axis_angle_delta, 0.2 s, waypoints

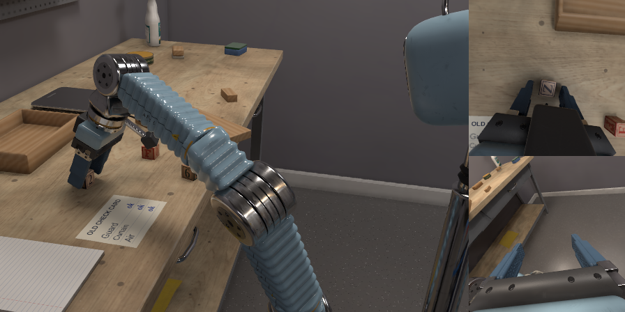R 341 -263 961, 68 49 -54, 49 -86 -16, 94. L 92 643 929, 5 40 -91, 99 -11 0, 54. Camera -676 207 1366, 89 17 -42, 21 -98 4

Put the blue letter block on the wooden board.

right position: 0.0 0.0 0.0; rotation: 0.98 -0.09 -0.16 0.1
left position: 0.0 0.3 -0.8; rotation: 0.31 -0.40 0.86 0.1
